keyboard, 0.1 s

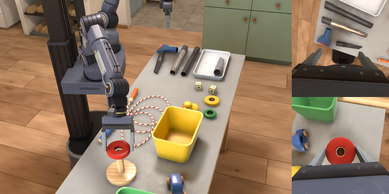R -145 877 887, -3 85 -53, -100 0 5, 88. L 87 770 1771, 0 100 0, -9 0 -100, 110. Base. Camera 1778, -3 59 81, 100 5 0

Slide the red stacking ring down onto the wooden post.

R> f9 x9
